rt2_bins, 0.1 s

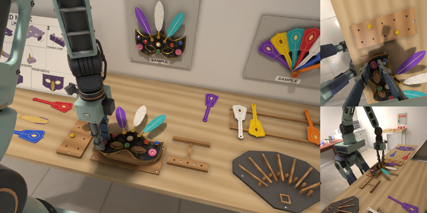R 378 23 60, 0 0 -100, 100 -1 0, 29. Camera -31 -232 615, 73 14 -67, 21 -98 3

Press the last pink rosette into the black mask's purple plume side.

0 128 128 129 128 128 128 187
